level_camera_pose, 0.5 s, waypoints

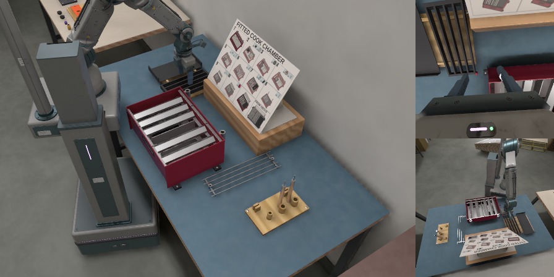R -102 1072 1354, 0 100 -1, 52 -1 -86, 74. Base. Camera 1252, 0 74 68, 100 0 0
R475768589500600499552499414074 B500500500

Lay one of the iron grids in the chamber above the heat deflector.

R475773617500600499553499415074
